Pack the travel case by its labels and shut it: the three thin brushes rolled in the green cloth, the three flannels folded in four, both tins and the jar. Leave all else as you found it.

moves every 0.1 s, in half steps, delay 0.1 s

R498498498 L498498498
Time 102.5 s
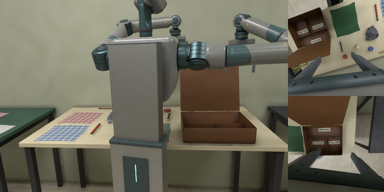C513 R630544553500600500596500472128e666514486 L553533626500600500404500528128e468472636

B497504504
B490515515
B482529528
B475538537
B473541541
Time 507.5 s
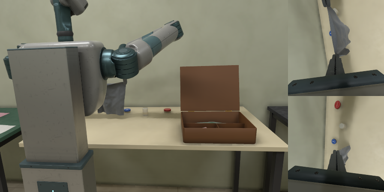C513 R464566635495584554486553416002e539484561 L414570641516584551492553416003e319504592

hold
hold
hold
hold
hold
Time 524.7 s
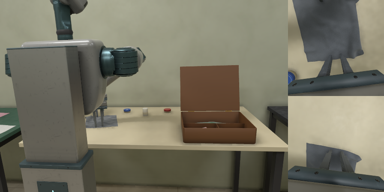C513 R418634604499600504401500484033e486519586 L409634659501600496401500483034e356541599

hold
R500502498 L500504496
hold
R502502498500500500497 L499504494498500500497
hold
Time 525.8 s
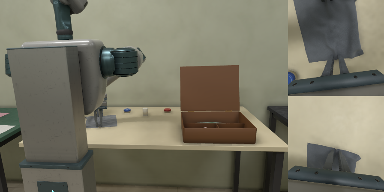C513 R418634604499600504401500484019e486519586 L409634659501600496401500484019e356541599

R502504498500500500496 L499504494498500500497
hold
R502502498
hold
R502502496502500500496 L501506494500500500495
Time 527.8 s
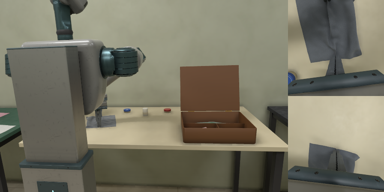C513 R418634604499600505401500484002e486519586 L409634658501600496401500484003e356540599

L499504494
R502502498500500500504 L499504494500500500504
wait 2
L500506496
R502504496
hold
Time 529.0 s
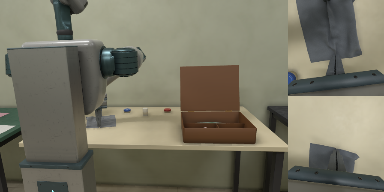C513 R418633604499600505401500484002e487518586 L409633658501600496401500484003e355540599

R502422498498498500500 L500422496
R504414498 L498414496500498500500
R506408501498494500500 L494406499498494500500
R508408503500492500500 L492406499498490500500
R515414508500484500500e527444489 L488412497500484500500
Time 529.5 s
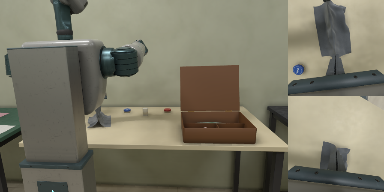C513 R418616604499600504402500482002e490507585 L408616658501600495402500482003e351531600

R522424516500476500500 L480424498500476500500
R529446523498468500500 L474446499500468500500
R534466532498462500500 L470466499500462500500
R536482538500460500500 L468480502500460500500
R537488540500458500500 L468486502500458500500
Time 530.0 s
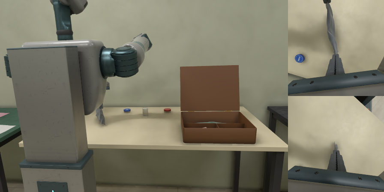C513 R423603609498600503407499462002e497499583 L403604658502600496408500462003e344523600

R538488538502458500500 L468486500500458500500
R538486538502458500500 L468486498500458500500
R537486540502458500500 L468486498500458500500
R535490542502458500500 L470488499502458500500
R533494547506458497500 L475492497506458497500
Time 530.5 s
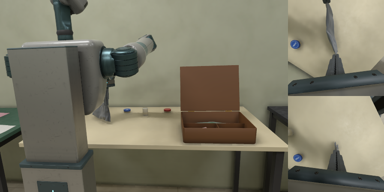C513 R431601618497600503424500436002e503500582 L396601659503600497424500436003e337521599

R530496549510460495500 L479496494510458497500
R524498552513460494500 L483498492511460495500
R522498554515462494500 L483498492513460493500e452494485
R522500556515462492500e494506503 L485498492513462493500
R524498558515462492500e494504503 L485498492513462491500
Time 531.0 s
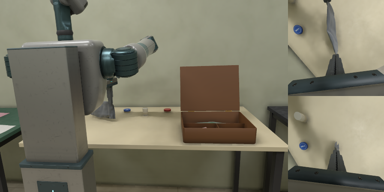C513 R437601631499599511448509415002e506503582 L391601658506600507449509415003e326519596

R522498556515460490500 L487498489513462491500
R524500554515462490500 L485502490515462490500
R519500548519466490500 L489502489517464490500
R517500542521470492500 L491502489519468490500
R511502531523476493500 L495502489521474492500
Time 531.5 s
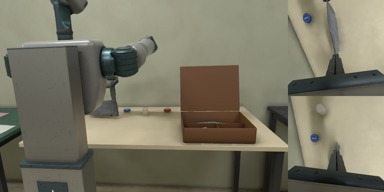C513 R441601641502598521471520406002e505503582 L389601657510598519472521406003e317518592

R507502523524480495500 L496502486523480493500
R506502517522484496500 L499500488522484496500
R504502514520486496500 L501500488520486496500
R503502512518490496500 L501500492516490496500
R503502508514492498500 L501500492514492496500
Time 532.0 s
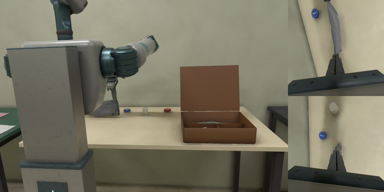C513 R442602647502593537486537408002e507502581 L388602655510593536487537408003e309520588

R502500504
L502498496
hold
L502498498
hold
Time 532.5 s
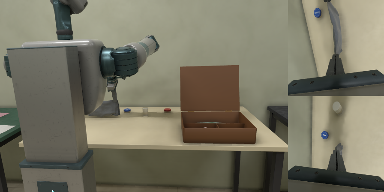C513 R442602647501591540488540409002e507502581 L388602654510591539489540409003e308520588

hold
hold
hold
hold
hold
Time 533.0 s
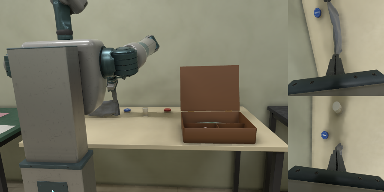C513 R442602647501591540487540409002e507502581 L388602654510591539489540409003e308520588

hold
hold
hold
R501506488 L501506488
R502516478 L500516478502498502500
R500526462502500500500 L496526462
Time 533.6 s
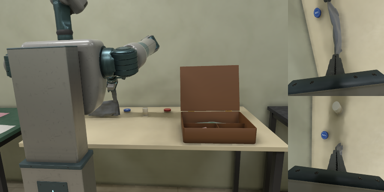C513 R442603647501591540487540409002e507502581 L388603654510591539489540409003e308520588

R497530452 L497528452
R495528440e498510502 L495528440
R493526432502498500500 L495524432502500500500
R492524428 L492522428
R492524426502500500500 L492524428502500500500
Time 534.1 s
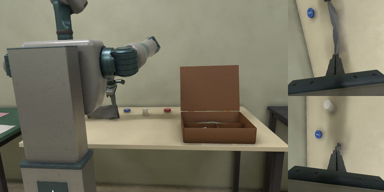C513 R441609636501591542488542410002e509504581 L386609643509591541490542410003e305524585

R492528428504500498500 L492528430504500500500
R493532432504500498500 L493532432
R493538434506500499500 L493538434506500499500
R493540436506500499500e492536505 L495538436506500499500e489532487
R495542436506500499500e490538505 L493540438506498499500e489532487
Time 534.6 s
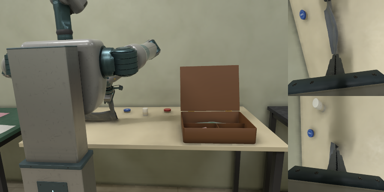C513 R439616622502590544488544411002e509508582 L385616628510590543490544411003e299530581

R493540438506500499500e487542506 L493540440506498499500
R493542440e489544505 L493542440
R494542444504500500500e488548503 L496542444504500500500e495524492
R497538450504500500500e488546503 L497538450504500500500e494536487
R497538454504500500500e488546501 L497538454504500500500e492542485
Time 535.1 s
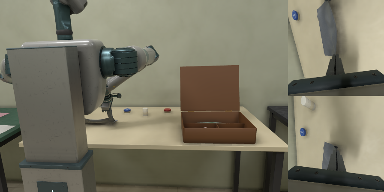C513 R438625609502588548488547413002e507517583 L383625616510588547491547412003e297537579

R498532460504500500500e488540501 L498532460504500500500e492540485
R496526466504500500500e488534501 L496526466504500500500e497530488
R497522472e490528501 L497520472e499522492
R500516478 L499516476502500500500e499516494
R500510486502500500500 L500510484
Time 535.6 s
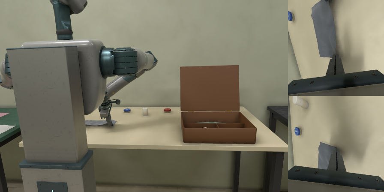C513 R437631602502587550488550414002e504525583 L382631609510587549491550414003e296544576

hold
hold
hold
R502496496498500502514 L502496498500500500514
R501492494496500502521 L502492496496500500521
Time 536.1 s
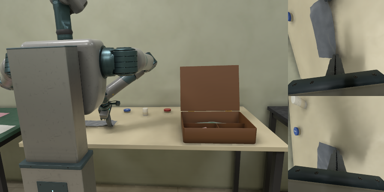C513 R437632601503586550489550414005e503527583 L382633608510587549491550414003e296545575

R498476482488500503500 L500476484490502501500
R496462468482500502506 L497460472482500502506
R494452466478492498500 L499450474478494500500
R493452473477484494505 L506452485474486499506
R490462483479474490500e488436501 L512464503475476497500
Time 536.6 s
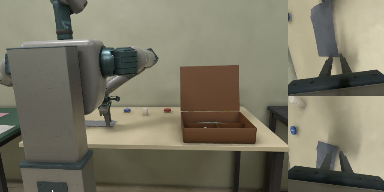C513 R436626597501591541490541409034e505521583 L382626604509591540492541409036e295540576

R489472493483466488506e480440502 L516472518477470494505e525472525
R490482499487462487500e476446503 L519480528479466494500
R490482501489460487505e478448502 L520480532481464494505
R490484501489460487500e474458501 L519484530483464494500
R492484499489460487506 L517482530483464496506
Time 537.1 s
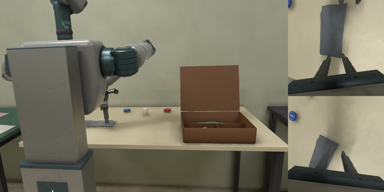C513 R433621596501595530517530406045e502508583 L385621609506596526515525404046e299534581

R490482501489460487500 L519482530483464496500
R490482501487460489505 L520482532484464498505
R490482501487460489500 L520482532484462498500
R490484501487460489505 L520484532484462500505
R486486502489460491500 L521486530486462500500
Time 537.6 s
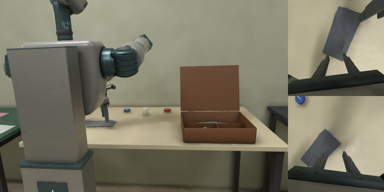C513 R431618596502598522547518413061e497500583 L388618616503599515541513410062e306533585

R484490504489460491504e474482501 L525490525488462499504
R479498506491460493500 L530496521490460499500
R473502511493460495504 L536502516490458499504
R471508511495462494500 L540508514492458499500
R469508513495462494504 L542508514494458499505
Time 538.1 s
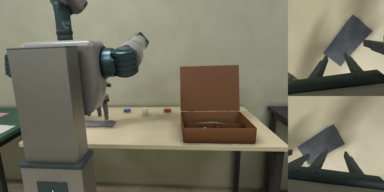C513 R427617598502599515571509430069e492497583 L394617622500600506566504425070e314534590

R469508513494462497500 L542508512494458499500
R467508514494462497505 L542508512494456499504e552510518
R469510513496462496500 L542508512494456501500
R469510513496462496503 L542508512492458501503
R459508511495458494500 L551506510492458503500
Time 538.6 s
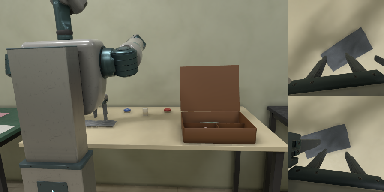C513 R421620602499599512587506451081e488500584 L402620625502600500586498449082e323537593

R471508511495462490503 L540508512493458507503
R475508511495466494500 L533508510494462505500
R477506511496470496500 L531506509496466504500
R481504508498474498500 L527504507496472504500
R483504508498478500504 L523504508496474502504
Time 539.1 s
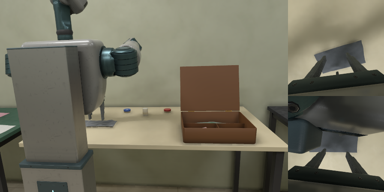C513 R414622604501600508597501476084e481504585 L410622627499600495597499475085e334539596

R487504506498482500500 L521502506498480502500
R488502503498486500500 L517502504498484500500
L510500501500490500500
Re494502501
L502498498
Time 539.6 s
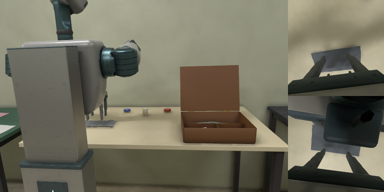C513 R411623606501600506599500487088e479507586 L414623629499600493599500487089e339540597

hold
hold
hold
R502516500502498500500 L502516498
R502534500 L502532496498500500500
R502546498504498500500 L502544496
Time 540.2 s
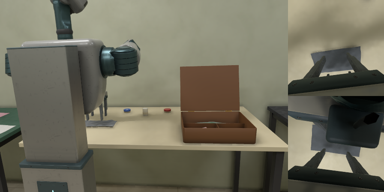C513 R411624606501600507599500487088e478507586 L414624629499600493599500488089e339540597

R502544498 L502544498
R502538498 L502538496
R502530498 L502530496
R500520498 L502518496
R500508498
